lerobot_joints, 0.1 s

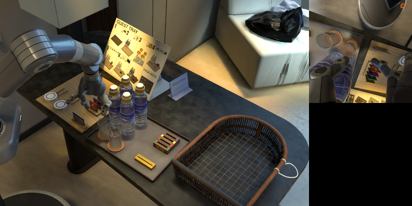R joints 29 43 67 122 -68 61 -90, 455 194 908, -2 0 -100, -80 60 1, 64, tips 0 -45 176, 30 122 159, 0 42 178, -30 120 161. Torso joints 749. Base. Camera 486 -960 1934, 15 74 -66, 98 -18 2
{"j1.pos": 29.0, "j2.pos": 43.3, "j3.pos": 67.2, "j4.pos": 122.1, "j5.pos": -68.4, "j6.pos": 61.4, "j7.pos": -90.4, "grip.pos": 42, "thumb_x.pos": 0.0, "thumb_y.pos": -44.9, "thumb_z.pos": 175.6, "index_x.pos": 30.3, "index_y.pos": 121.9, "index_z.pos": 159.1, "middle_x.pos": 0.0, "middle_y.pos": 42.4, "middle_z.pos": 178.1, "ring_x.pos": -30.3, "ring_y.pos": 119.9, "ring_z.pos": 160.6, "t1.pos": 749.4, "forward.pos": 0.0, "left.pos": 0.0, "turn_left.pos": 0.0}

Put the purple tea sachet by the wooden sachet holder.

{"j1.pos": 22.1, "j2.pos": 42.8, "j3.pos": 67.5, "j4.pos": 119.6, "j5.pos": -66.2, "j6.pos": 62.7, "j7.pos": -80.4, "grip.pos": 43, "thumb_x.pos": 0.0, "thumb_y.pos": -45.5, "thumb_z.pos": 175.7, "index_x.pos": 30.3, "index_y.pos": 124.3, "index_z.pos": 157.5, "middle_x.pos": 0.0, "middle_y.pos": 42.9, "middle_z.pos": 178.1, "ring_x.pos": -30.3, "ring_y.pos": 123.9, "ring_z.pos": 157.3, "t1.pos": 749.6, "forward.pos": -0.1, "left.pos": 0.0, "turn_left.pos": 0.0}
